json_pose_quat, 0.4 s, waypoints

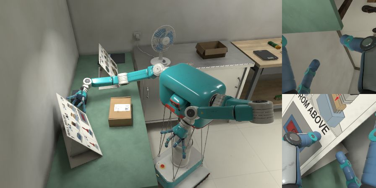R 686 -461 111, 75 60 -30, 48 -79 -39, 38, tips 0 -26 123, 90 0 114, 0 26 123, -93 0 112. L 429 255 185, 57 -7 -82, -81 8 -57, 51, tips 0 32 123, 93 0 111, 0 -32 124, -96 0 108. Base. Camera 947 720 1045, -46 -65 -60, -80 59 -2
{"right": {"position": [0.686, -0.461, 0.111], "rotation": [0.308, -0.798, -0.104, -0.507], "gripper": 0.038, "thumb": [0.000, -0.026, 0.123], "index": [0.090, 0.000, 0.114], "middle": [0.000, 0.026, 0.123], "ring": [-0.093, 0.000, 0.112]}, "left": {"position": [0.429, 0.255, 0.185], "rotation": [0.197, -0.639, 0.708, -0.228], "gripper": 0.051, "thumb": [0.000, 0.032, 0.123], "index": [0.093, 0.000, 0.111], "middle": [0.000, -0.032, 0.124], "ring": [-0.096, 0.000, 0.108]}, "base": [0.000, 0.000, 0.000]}

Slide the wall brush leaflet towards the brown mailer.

{"right": {"position": [0.690, -0.445, 0.111], "thumb": [0.000, -0.025, 0.123], "index": [0.094, 0.000, 0.110], "middle": [0.000, 0.026, 0.122], "ring": [-0.096, 0.000, 0.108]}, "left": {"index": [0.096, 0.000, 0.108], "ring": [-0.096, 0.000, 0.109]}}
